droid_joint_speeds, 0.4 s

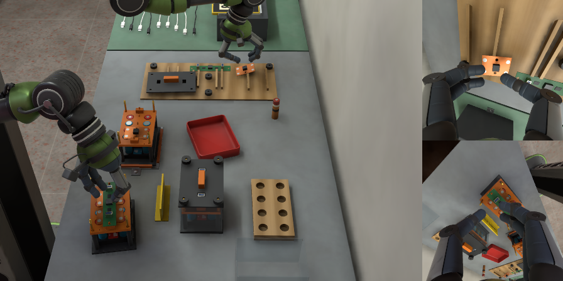R joints -7 -28 138 -17 -74 -154, 338 -220 172, 0 0 -100, -94 34 0, 23, tips 0 -20 145, 12 19 147, -12 20 147. L joints 29 22 66 -6 -112 -17, 528 462 46, 27 4 -96, -94 -22 -27, 24, tips 0 21 129, 12 -20 131, -12 -20 131. Torso joints 783. Base. Camera 685 -898 1004, -14 71 -69, 98 19 0

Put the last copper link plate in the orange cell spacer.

[0.00, 0.00, 0.00, 0.00, 0.00, 0.00, 0.82, 0.000, 0.000, 0.000, 0.000, 0.000, 0.000, 0.000, 0.000, 0.000, -0.01, 0.02, -0.23, 0.01, 0.23, 0.01, 0.81, 0.000, 0.000, 0.000, 0.000, 0.000, 0.000, 0.000, 0.000, 0.000, 0.000, 0.000, 0.000, 0.000]
